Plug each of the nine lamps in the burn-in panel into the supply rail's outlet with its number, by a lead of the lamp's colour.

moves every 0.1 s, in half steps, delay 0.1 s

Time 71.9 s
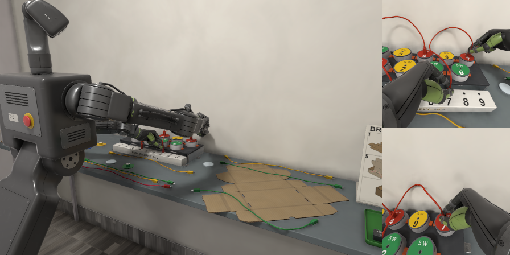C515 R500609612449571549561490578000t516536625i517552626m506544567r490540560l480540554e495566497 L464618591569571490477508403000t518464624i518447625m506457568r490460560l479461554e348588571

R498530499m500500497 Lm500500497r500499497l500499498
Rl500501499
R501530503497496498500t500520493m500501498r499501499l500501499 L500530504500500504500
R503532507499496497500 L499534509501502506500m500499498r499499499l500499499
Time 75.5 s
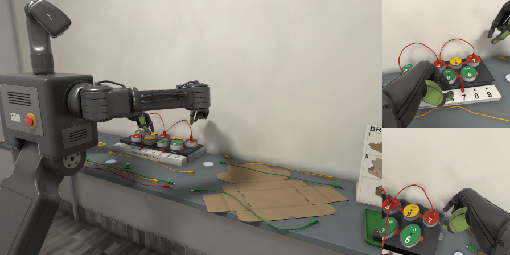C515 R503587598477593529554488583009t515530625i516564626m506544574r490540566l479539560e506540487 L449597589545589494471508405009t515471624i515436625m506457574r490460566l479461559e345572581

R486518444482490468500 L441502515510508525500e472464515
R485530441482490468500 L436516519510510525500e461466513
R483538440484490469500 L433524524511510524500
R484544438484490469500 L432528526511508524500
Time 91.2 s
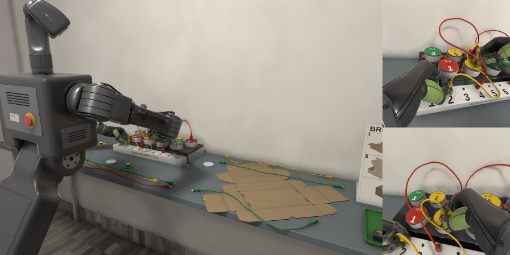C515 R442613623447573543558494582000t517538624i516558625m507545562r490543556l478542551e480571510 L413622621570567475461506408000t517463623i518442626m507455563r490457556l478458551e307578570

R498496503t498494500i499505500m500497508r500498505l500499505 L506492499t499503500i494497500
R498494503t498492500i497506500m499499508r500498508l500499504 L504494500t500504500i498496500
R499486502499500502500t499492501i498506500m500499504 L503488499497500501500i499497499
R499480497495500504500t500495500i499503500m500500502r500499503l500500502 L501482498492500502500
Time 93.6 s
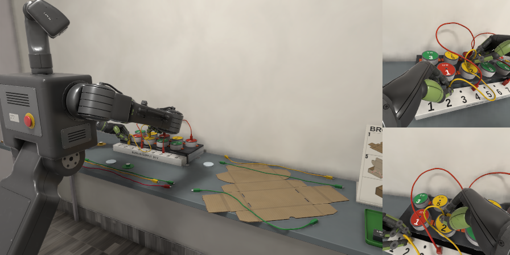C515 R442608623445573541552492585000t517538625i517553626m506544572r490540564l479539557e481568511 L414618621569566470455507411000t518461624i517444625m507457571r490460562l479461556e308578571

Rm500500497r500500497l500500498 Lt497492498i501509497m500500497r500500497l500500498
Rm500500497r500500497l500500498 Lt496494498i500509497m500500497r499499498l500499498
Lt496493497i500511496m500499498l500499499
R502526497m500500497r500501497l500501498 Lt496491497i501513496
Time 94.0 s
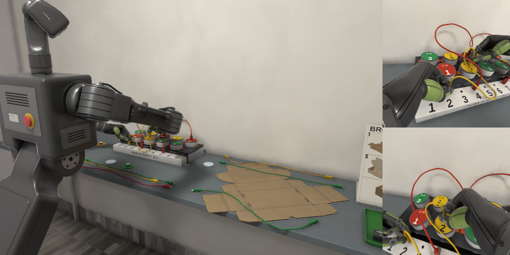C515 R443609624444572541550490586000t519540624i517555626m506544568r490540560l479540554e481568511 L414619622569566471453510412000t520460624i517442626m507457567r490459559l479460554e309580570

R501528494498498496500 L495528492500502504500
R500532493 L491530492502504504500t496489496i501515494m500500499r500499499
R501538494500496496500m500501497r500501498l500501498 L491536492503506502500t496489496i501517494l500499499
R503544492501492494500 L491544492506510501500t496488495i502518493m500500498
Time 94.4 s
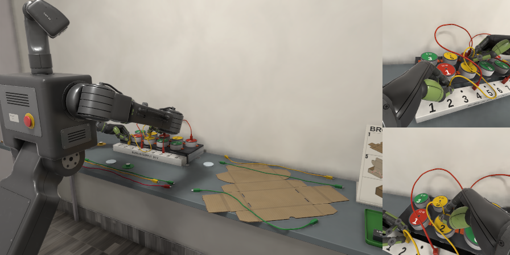C515 R443609624445572541549488586000t520540624i517555626m507544565r490541558l478541552e481568510 L413619622569566471453511413000t521459623i517442626m506456566r490459559l479460553e309580570

R504552493503490492500 L492552490506512501500t496492497i502514495r500499499
R504560493501490491500r500502499 L493560489505512503500t495497499i501510497m500500501r500500501
R504560493497494493500 L495560490i501511497m500500502l501501501
L495556490497504508500
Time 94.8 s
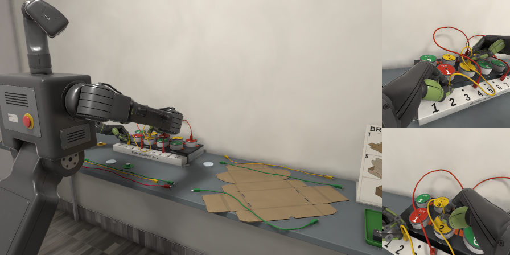C515 R443609623444571542542480589000t522542623i517556627m507545563r490542556l478541551e482568510 L412619622571565472448520417000t522457623i516439627m507456564r490458558l478459552e310585567

Lt494496499i503516496m500500502r500500501l500501502
Lt495493498i503517495m500500501l500500501
R503544495486506500500 L507514497493496507500t496492497i503518494
R500532496481514504500 L511502497485488509500t495491497i502519494m500500499r500500499l501500499e486454526
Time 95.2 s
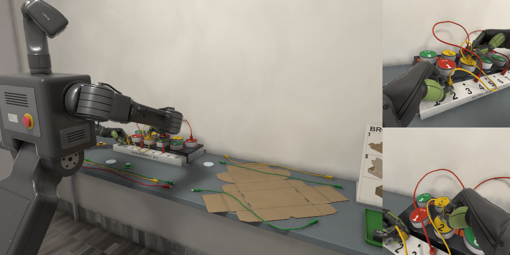C515 R443610623444571542541479589000t522542624i517556627m507545563r490543556l478541551e482568510 L411623621569566471447519417000t521459623i516438627m507456567r490458559l478460554e310586566

R499520497479520508500 L511490497482484510500t496489496l500499499e485442531
R498510496478520510500 L511482497482484510500t498486495i503519494m500500498r500500498l500499498e489444529
R499508494484514507500 L507484500488488504500t500485494i503518494m500500498r500499498e494462520
R499508494 Lt501486495i503516495m500499498
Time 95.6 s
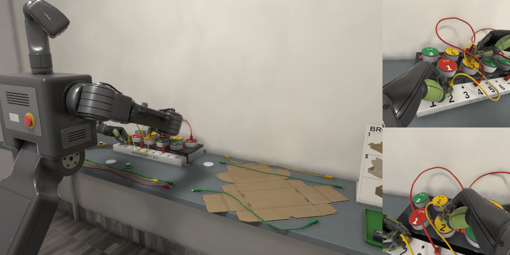C515 R443609624445573541553493585000t520540624i517555626m507545563r490543556l478541551e481569510 L413621621567567470455505411000t518461624i515440627m507456566r490458558l478459553e308577572

Lt500490496i502511496m500499498r500499498l500500499
Lt500492497i502511497
Rr499500500
R500504496t498512495i502485494m500500502r499500502l500500501 L498500496505500503500i501511497
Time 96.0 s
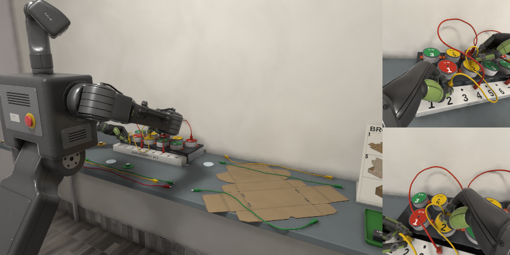C515 R442609624445573540555495583000t518540624i516554626m507545563r490543556l478541551e481569510 L413620621568567470458503410000t518461624i516440627m507455564r490457556l478459551e308575572

R501500498500500500500t497501498i500497497m500499506r500497503l501499503 L495502492512500507500
R501498498t497492500i499507499m500500507r500498506l501498507 L496502495510500506500
Rt498491500i499510499m500499508r500498508l500498505 L500504496
Rt498491500i499511500l500499503 L502506497
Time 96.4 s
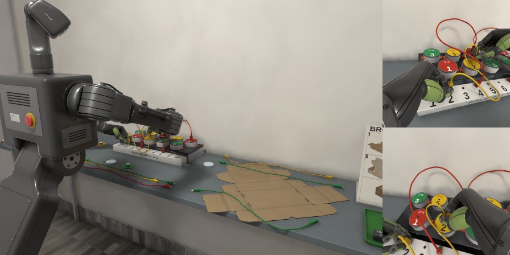C515 R442609624445573540555496584000t517537624i516555625m507544568r490541559l479540554e481569511 L412620621566571474457506410000t518461624i515440627m507455563r490457556l478459551e306574572

Rt499495500i499506500m500499504r500500504l500500502 L502510497
Rt500499500r500500502 L499508497
Ri500499500 L499506497
Rl501500502 Lt501490497
